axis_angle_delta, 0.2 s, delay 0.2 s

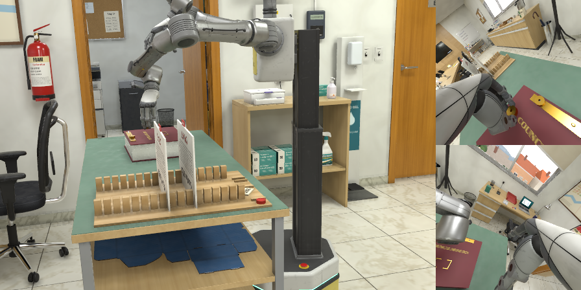R 557 76 1283, 0 0 -100, 100 0 0, 104, tips 9 -10 133, 25 112 135, 7 113 135, -11 113 131. L 591 341 987, -1 1 -100, 1 -100 -1, 15, tips 15 -30 133, 26 -63 136, 7 -60 135, -11 -46 60. Base. Camera 211 2231 1333, 5 -97 -23, -100 -4 -3

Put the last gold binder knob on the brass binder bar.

right position: 0.0 0.0 0.0; rotation: 0.99 0.12 0.03 0.1
left position: 6.9 -7.9 0.5; rotation: -0.34 -0.90 -0.29 0.4; gripper: 0.0; thumb: -0.2 -2.0 -0.6; index: -0.2 1.2 -0.5; middle: 0.0 0.6 -0.2; ring: 0.0 0.1 0.1
base: 0.0 0.0 0.0
